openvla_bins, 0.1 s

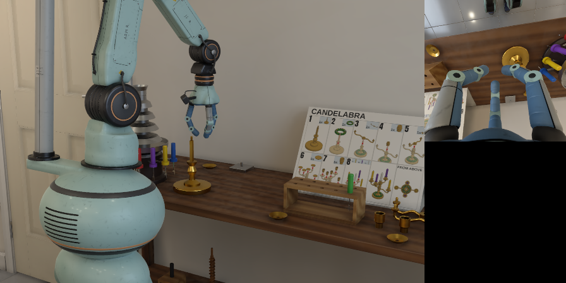R -27 -30 1827, -1 97 24, -36 -23 90, 28, tips 0 -22 147, 19 11 146, -19 11 147. Base. Camera 626, 0 -97 -24

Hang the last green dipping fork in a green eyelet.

145 131 119 128 131 129 50 128 128 128 128 128 128 128 128 128 128 128 128
